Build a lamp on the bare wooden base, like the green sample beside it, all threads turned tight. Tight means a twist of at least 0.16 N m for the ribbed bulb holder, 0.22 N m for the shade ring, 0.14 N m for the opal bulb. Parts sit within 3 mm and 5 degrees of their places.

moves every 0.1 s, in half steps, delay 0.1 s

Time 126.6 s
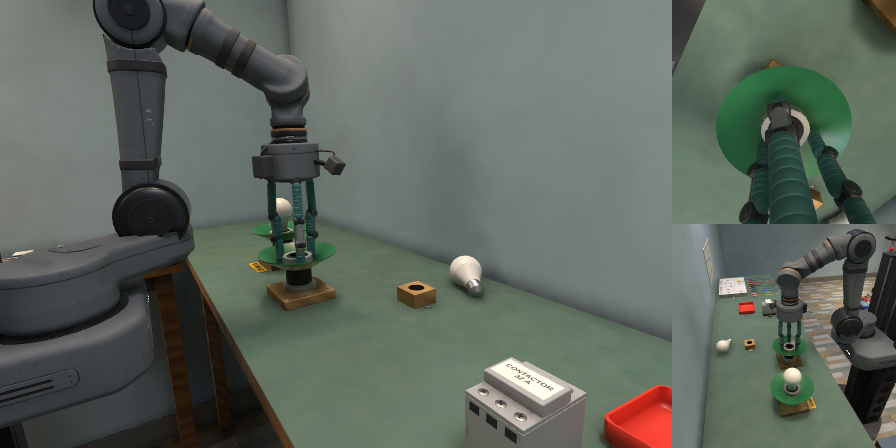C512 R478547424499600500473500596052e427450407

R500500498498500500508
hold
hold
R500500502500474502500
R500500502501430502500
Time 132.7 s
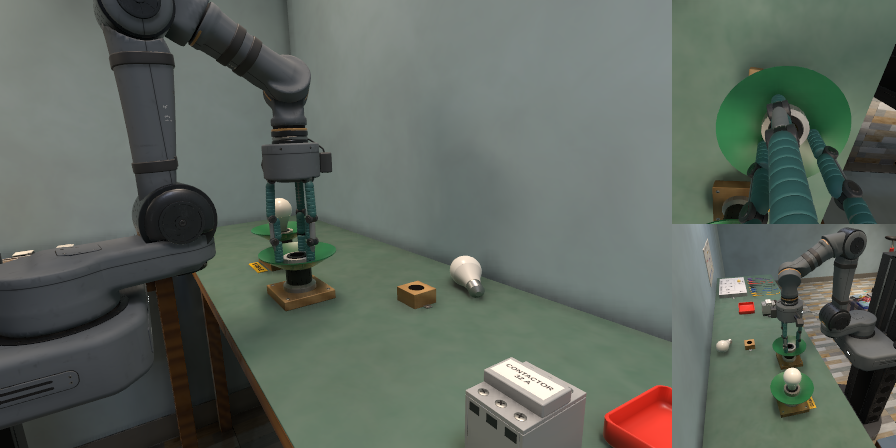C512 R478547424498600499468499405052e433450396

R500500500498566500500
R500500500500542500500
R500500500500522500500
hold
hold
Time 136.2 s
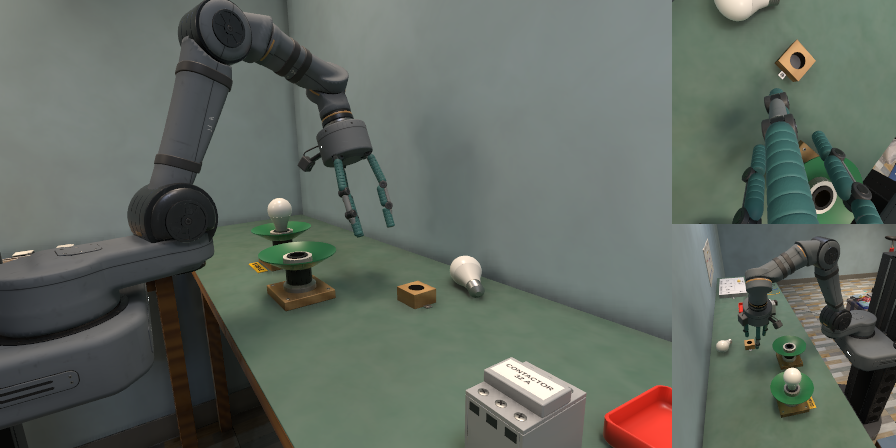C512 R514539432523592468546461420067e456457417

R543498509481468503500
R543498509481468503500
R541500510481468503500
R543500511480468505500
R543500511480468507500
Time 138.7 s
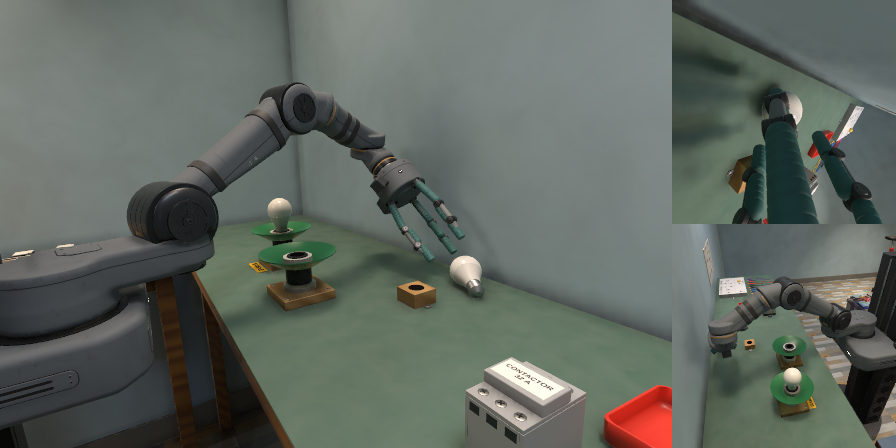C512 R552554433544568442590464525067e480484438

R522534470
R518528476
R510516486
R503504497
hold
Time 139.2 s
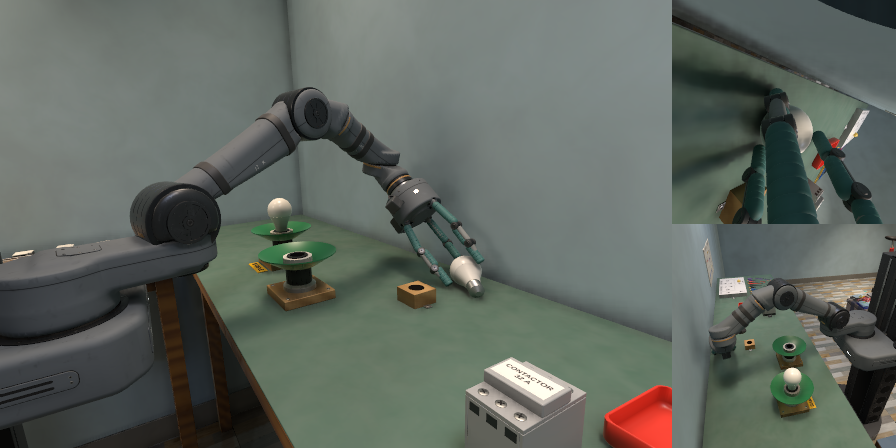C512 R556561427544568442590464525067e484485435

R500500502500500500488
R500500500
hold
hold
hold
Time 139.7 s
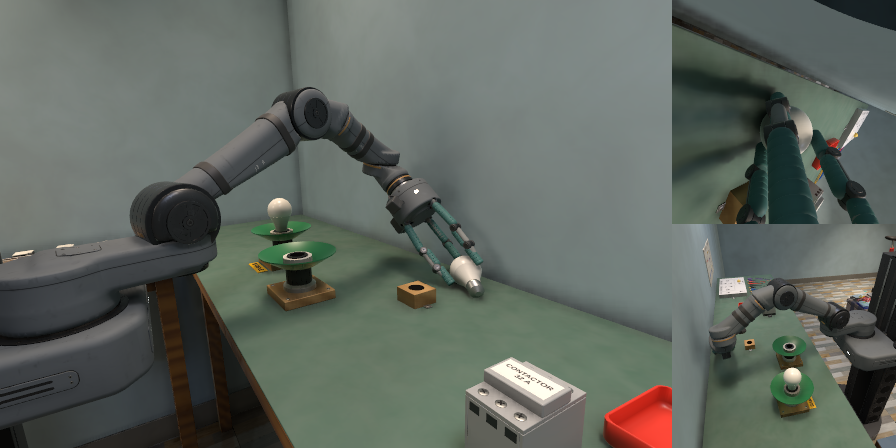C512 R556561427544568442590463525057e484485435

hold
R500472500
R500440500
R498412500501498502500
R494398500505496505500
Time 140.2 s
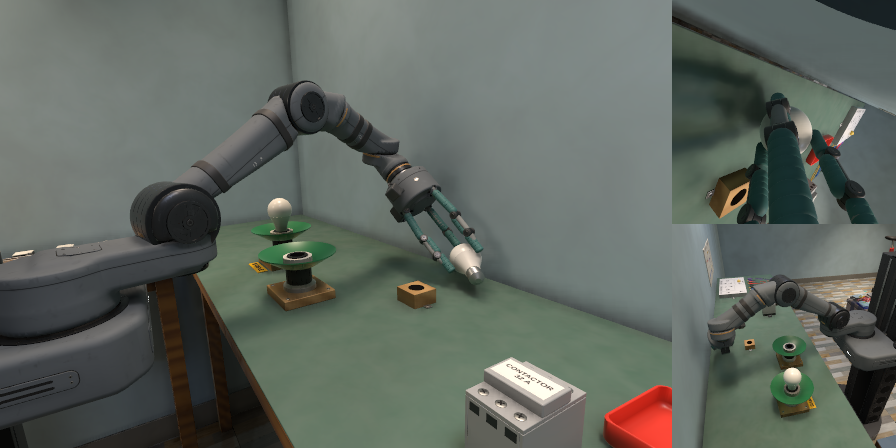C512 R556550428544569442590464526056e481480433

R487396501514494510500
R480406499521492515500
R472422497524490518500
R463438499526488519500
R455454499528486519500
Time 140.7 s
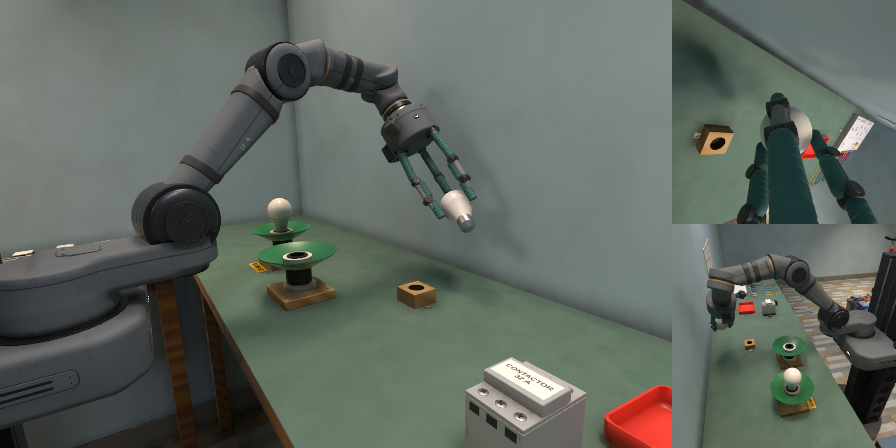C512 R550526428538584461592472528056e475467421

R447466497528486519500
R441476496528486519500
R433484498529486517500
R427492496529486515500
R423496495529484515500
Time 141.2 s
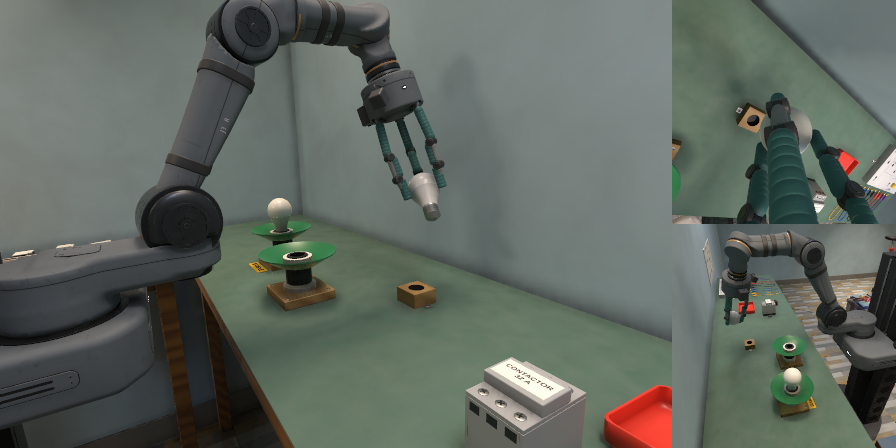C512 R533520427527596491591478534056e463455403

R421500495531484516500
R421502495531484516500
R421500495531486516500
R421500495530486514500
R419500494532484514500
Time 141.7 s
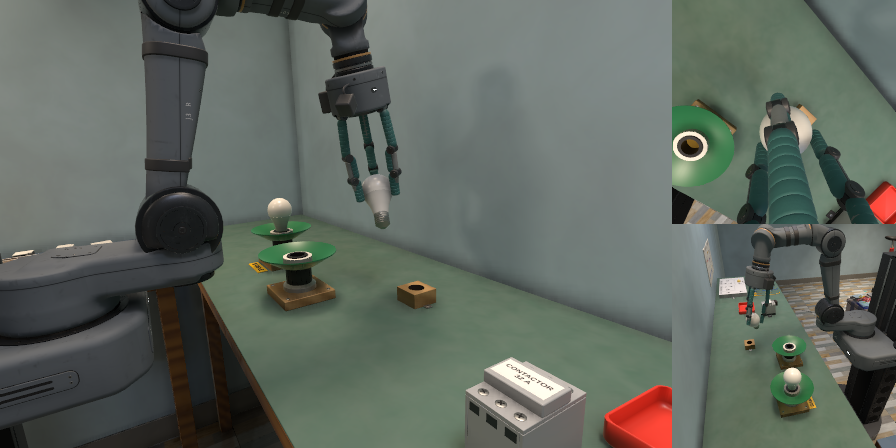C512 R509520425513596525588477542056e447451385

R419500494532484512500
R421500495532484512500
R423502495531484510500
R439502495525488508500
R455504497519492507500
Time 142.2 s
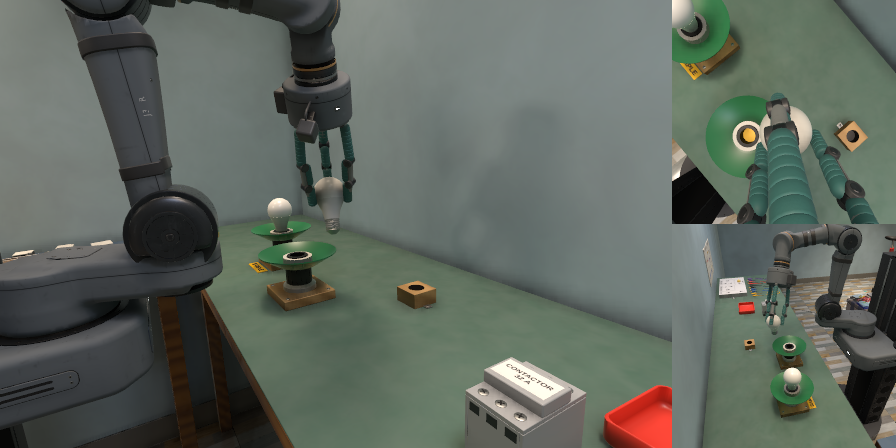C512 R491519424502587550584472546056e433451372

R466506498517492506500
R466508498515492506500e497500448
R458514496521490507500e500498432
R452522494527488507500e500498442
R466528498522492503500e504496460
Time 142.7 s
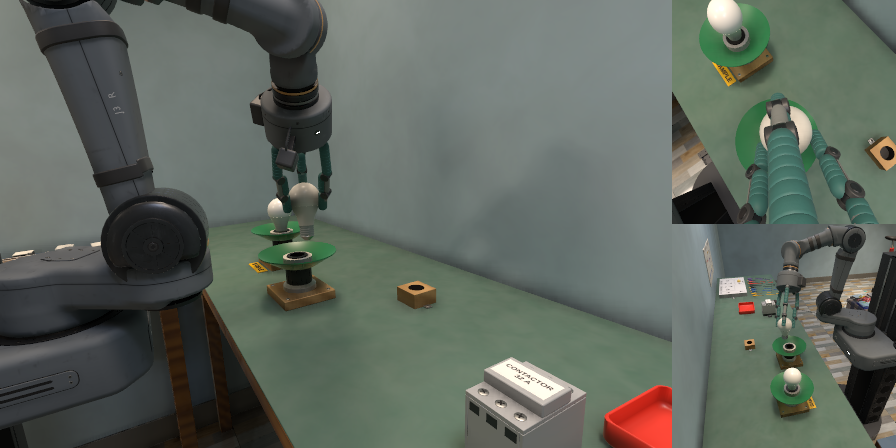C512 R480523423493575566582467547056e431452359

R482528500514496501500e515496475
R492520498
R499508498
hold
hold
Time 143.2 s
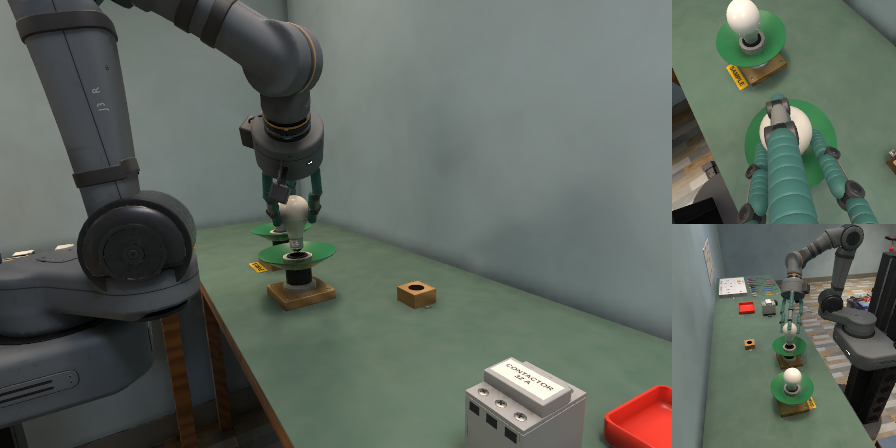C512 R478527423491571570581464546056e432451356

R500502500
R500506500
R500510500e513498491
R500514500e515498489
R500514498e512500495
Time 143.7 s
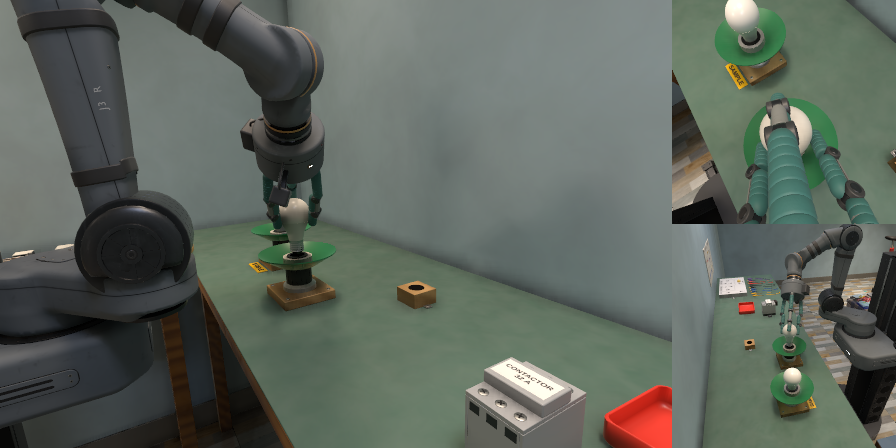C512 R478529423491571570581464547056e434450355

R500516500e511500497
R498516500e511500497
R499514498e511500497
R500508500e507500498
R500502500500500500500e504500501
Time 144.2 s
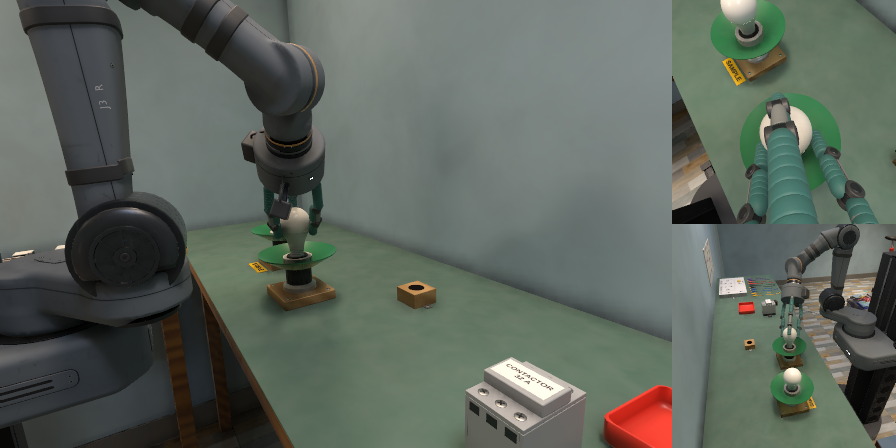C512 R478532423491571570581464546056e437450354

Re501502502
hold
R500502500500500500510
hold
hold
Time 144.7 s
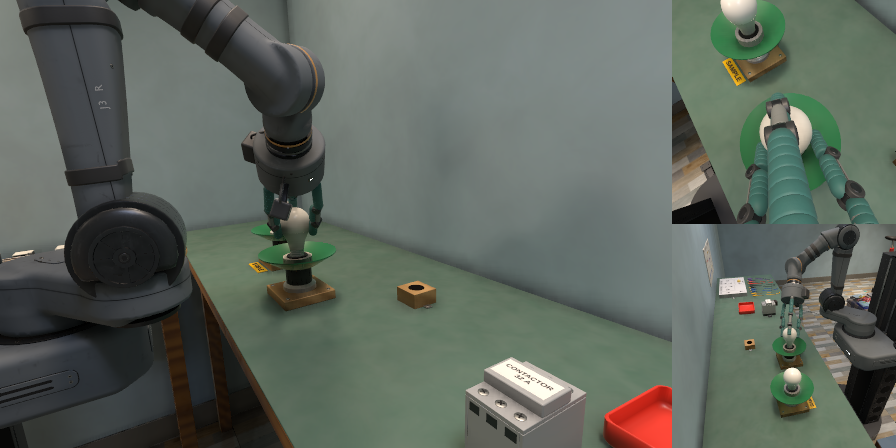C512 R478533423491571570581464546061e437450354

hold
R500500500498498500500
R500500502492498500500
R500500502482500498500e495500495
R497502503474500498500
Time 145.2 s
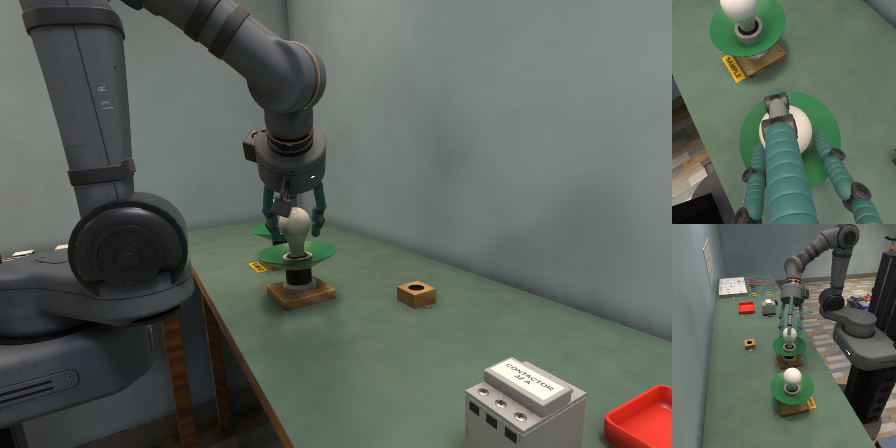C512 R478533423491575565581467549066e436450354

R498500501468500496500e500502502
R499502504466500496500
R501502502466500496500e517500515
R501502502466500496500
R500502500466500496500e528498530
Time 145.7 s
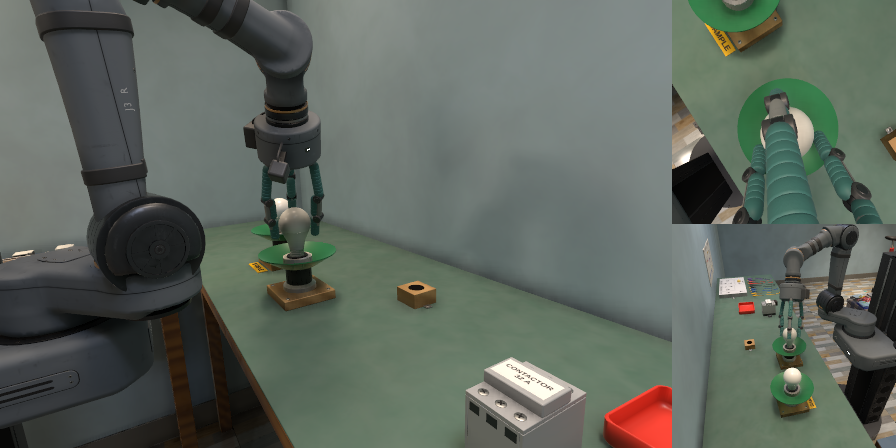C512 R478533424494592538579481558067e439450357

R500504502466502496500
R500504500466502496500
R502504500466500496500
R502504500468500496500
R500502500474500496500
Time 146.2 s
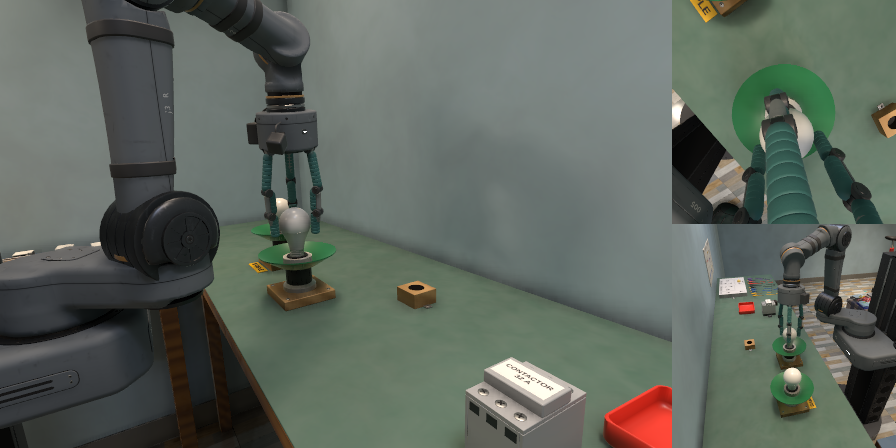C512 R478534424498600508579496561067e446450370

R500502500482500498500
hold
R500500498498500500500
hold
hold
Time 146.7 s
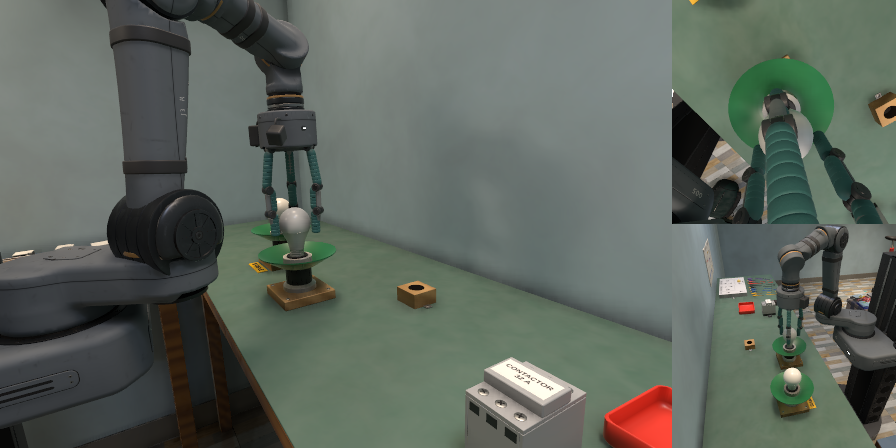C512 R478534424500600500579500561066e447450374

hold
hold
R500500500500462500497
R500500500500428500486
R500500500500446500500
hold
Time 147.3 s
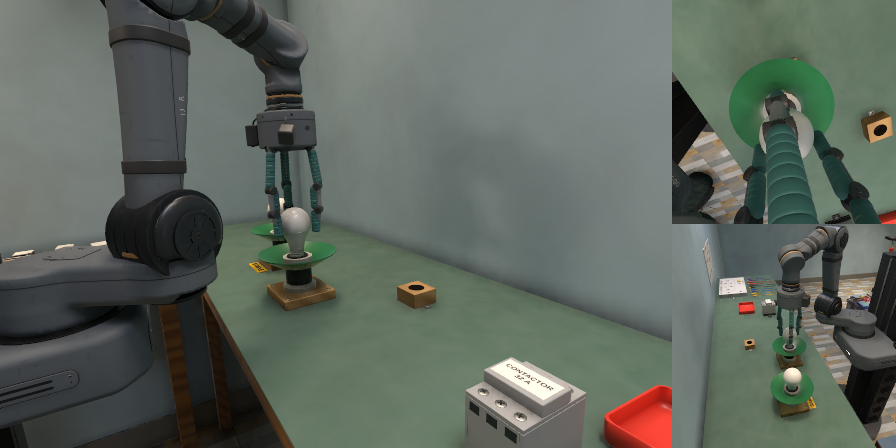C512 R478534424500600500554500584056e448450374

hold
R500500500500508500500
R500502500500546500500
R500502500500586500500
R500502500500606500500
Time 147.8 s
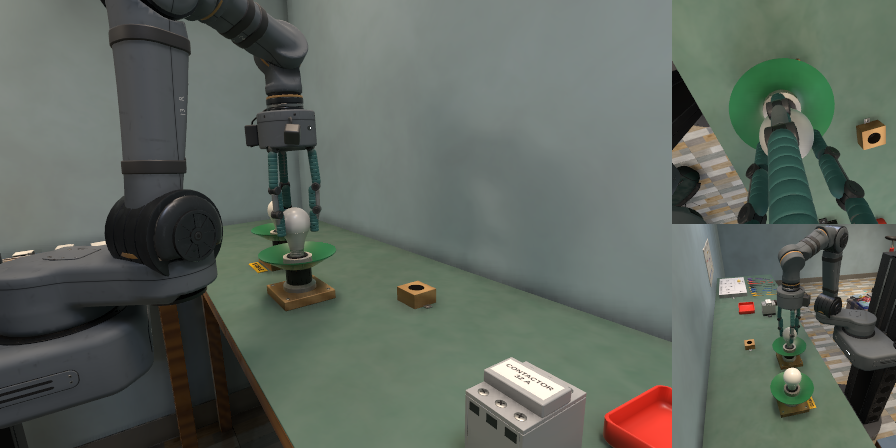C512 R478534424500600500578500563055e447450375

R500502500500608500500
R500504500500608500500
R500504500500608500500
R500504500500608500500
R500504500500610500500e498500501
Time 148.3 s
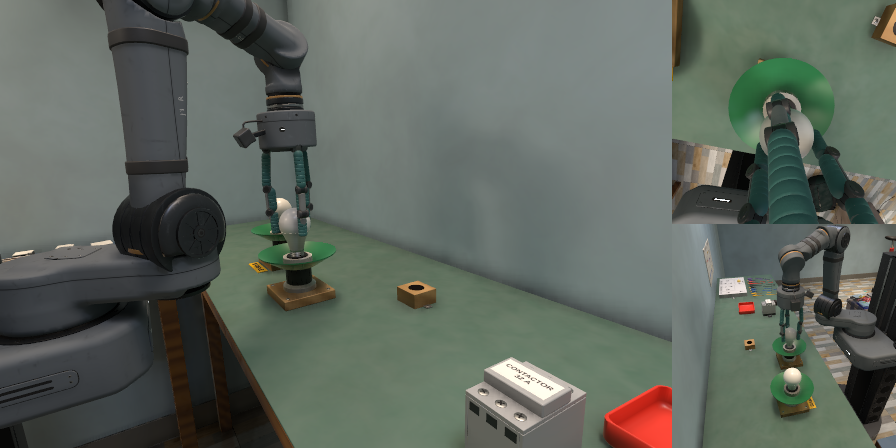C512 R478534424500600500597500475055e445450376

R500504500500608500500
R500504500500608500500
R500504500500608500500
R500504500500608500500
R500504500500608500500
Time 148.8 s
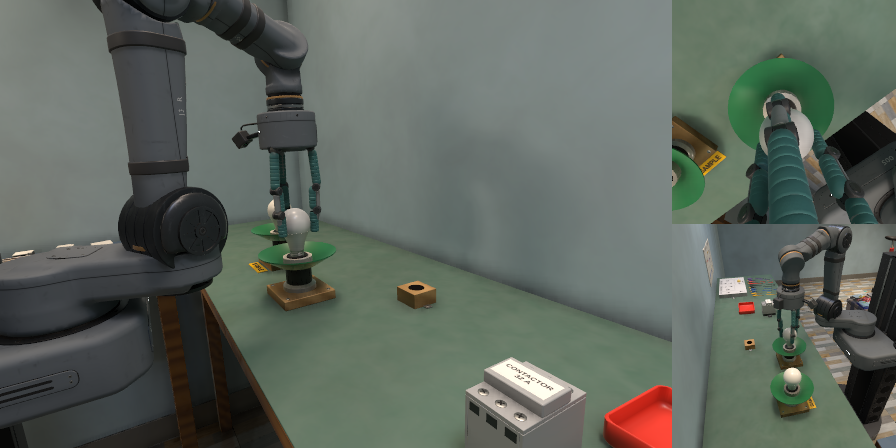C512 R478534424500600500520500402055e444450377

R500504500500608500500
R500504500500608500500
R500504500500608500500
R500504500500610500500
R500504500500608500500
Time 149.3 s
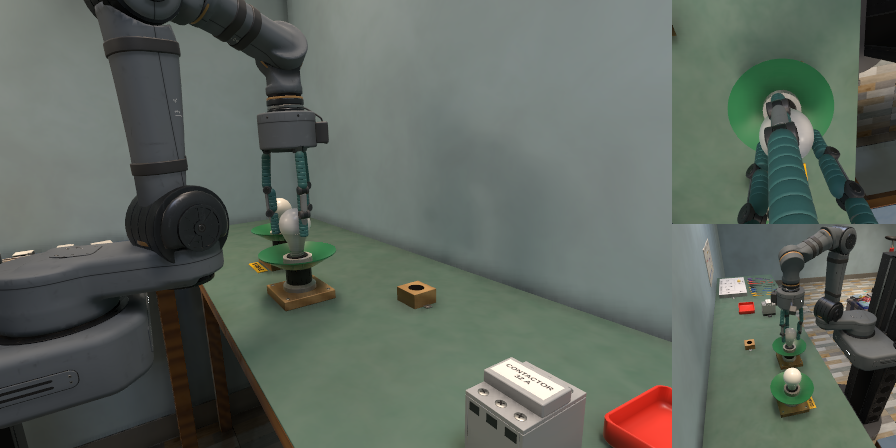C512 R478534424500600500434500425055e439450380

R500504500500608500500e489500512
R500504500500608500500
R500504500500608500500
R500504500498608500500
R500504500500606500500
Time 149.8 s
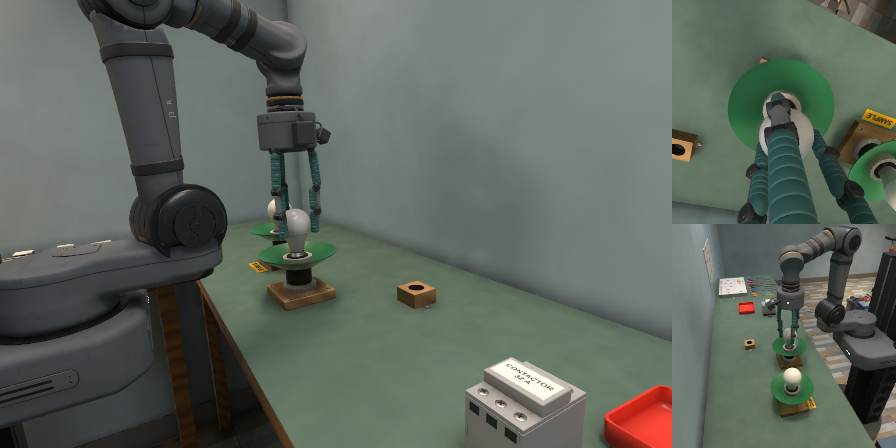C512 R478535424500600500402500518055e435450385

R500504500500600500510
R500502500500562500508
R500502500500522500500
hold
R500500500500492500500
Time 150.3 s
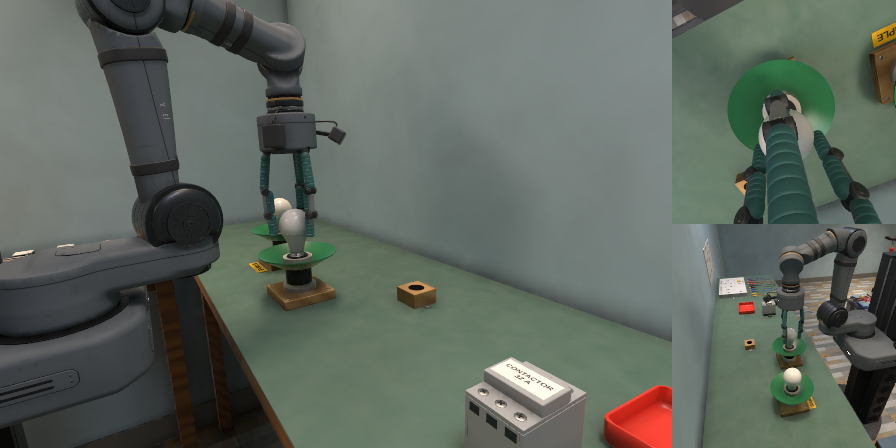C512 R478535424500600500428500569064e433451387

R500500500500454500500e514500487
R500500500500414500500
R500500498500394500500
R500500500500392500500
R500500502500392500500
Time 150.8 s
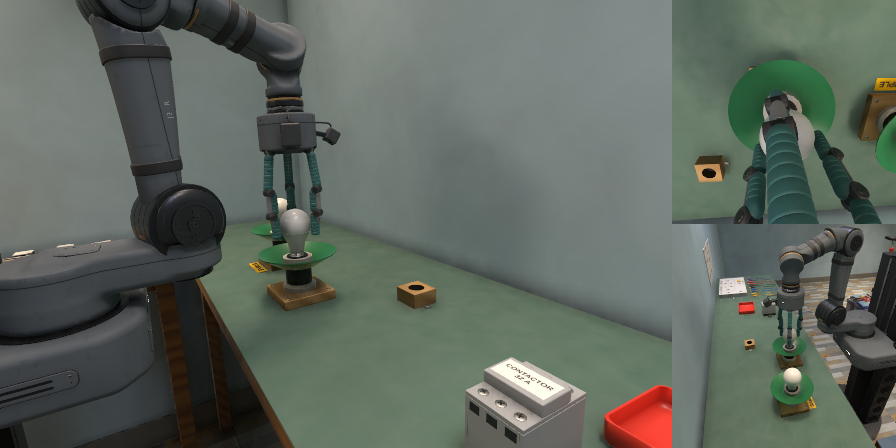C512 R478535424500600500401500512063e436450383

R500500500500392500500
R500500500500392500500
R500498500500392502500
R500498500500394502500
R500500500502392500500
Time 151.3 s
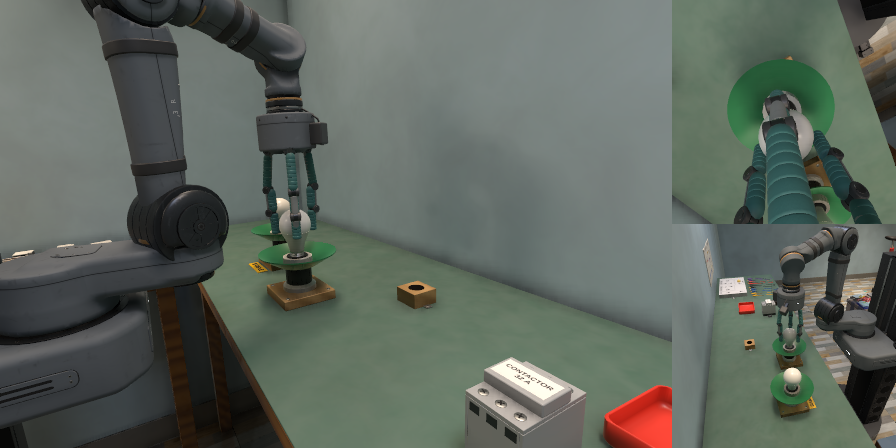C512 R478535424500600499437499422063e441450380

R500500500502390500500
R500500500500392500500
R502500500500392500500
R500500500500392502500
R500500500500392502500
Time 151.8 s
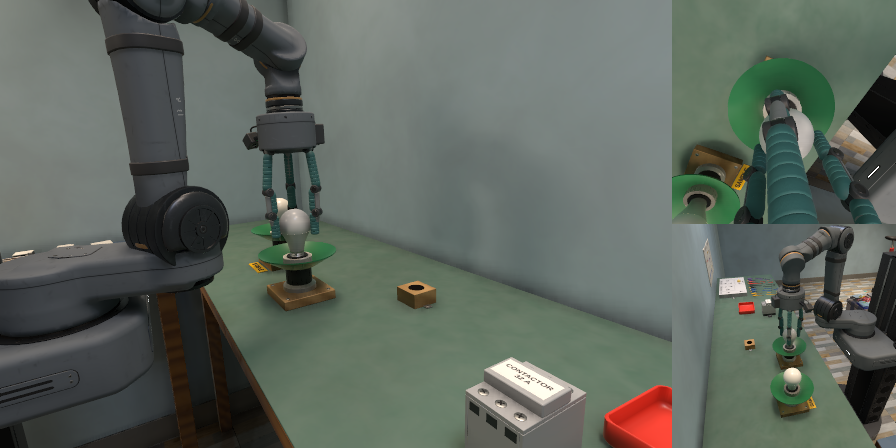C512 R478535424500600500535500406063e444450377

R500500500500392500500
R500500500500392500500
R500500500500394500500
R500500500500392500500
R500500500500390500500
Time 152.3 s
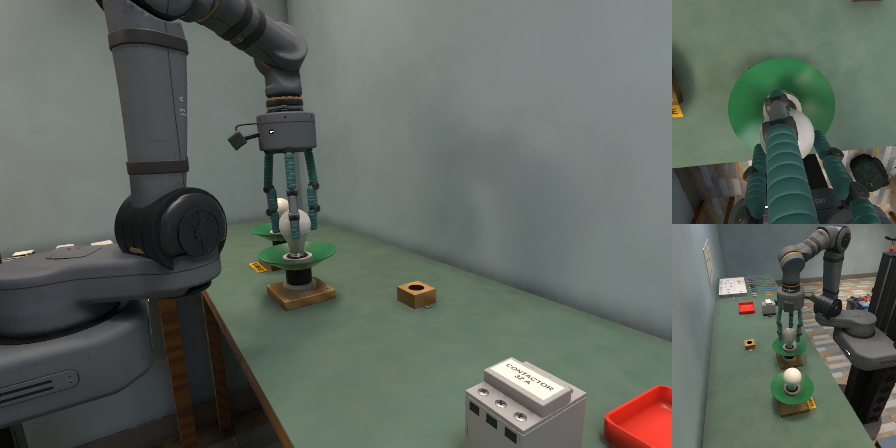C512 R478535424500600500598500481063e446450375

R500500500500392502500
R500500500500394502500
R500500500500392500500
R500500498500400500500
R500500500500438500500
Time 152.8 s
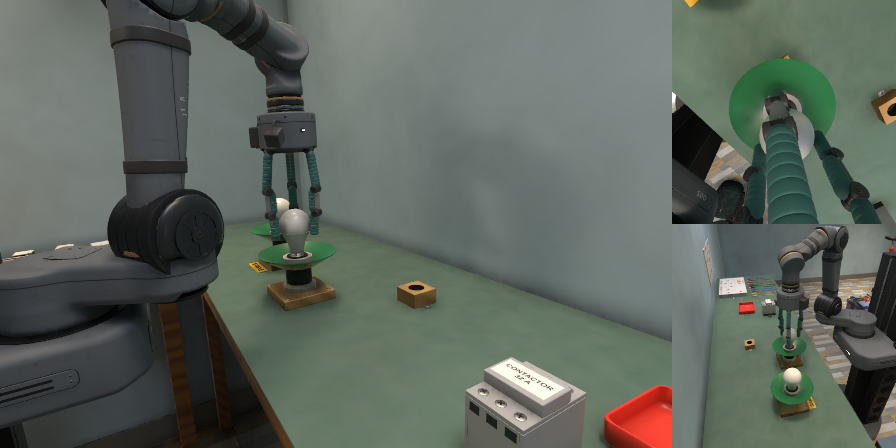C512 R478535424500600500568501573063e448450375

R502500500500478500500
hold
R500500500500502500489
hold
hold
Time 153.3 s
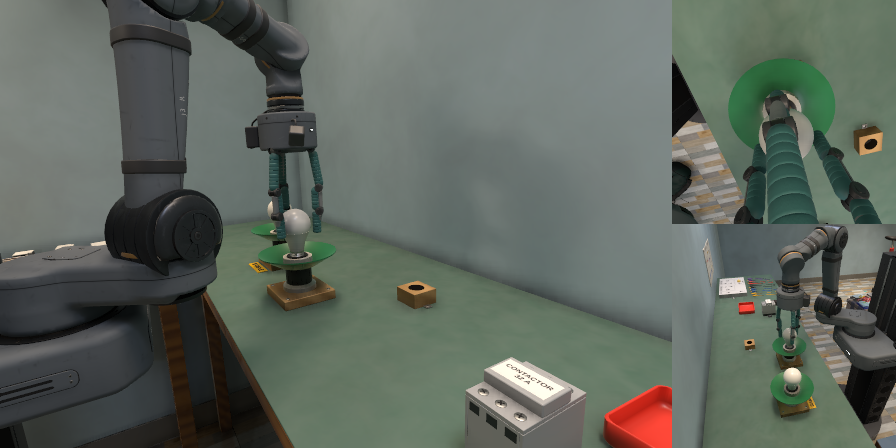C512 R478535424500600499554501584062e448450375

hold
R500500500500506500500
R500500500500544500500
R500500500500586500500
R500500500500606500500
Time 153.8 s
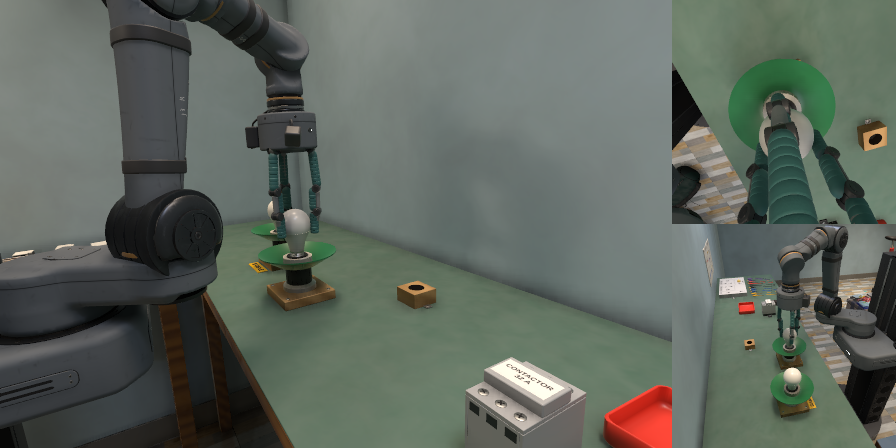C512 R478535424500600500571501570055e447450375

R500500500500610500500
R500500500500610500500
R500500500500608500500e498500500
R500500500500608500500
R500500500500608500500
